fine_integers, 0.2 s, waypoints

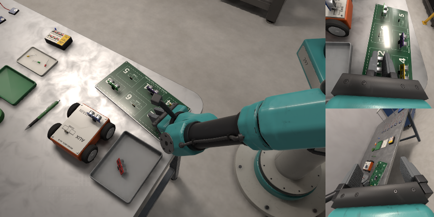R 548 -321 280, 98 6 -20, -7 -83 -56, 94. L 700 52 53, 57 -59 -57, -72 -69 0, 15. Camera 706 459 783, -3 -51 -86, -100 6 0
54817,-32122,27959,-20833,5840,-16630,9400,70029,5173,5310,23046,-9815,12078,1459

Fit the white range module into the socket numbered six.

54808,-32126,27962,-20833,5841,-16630,9400,70028,5170,6410,23048,-9807,12090,38
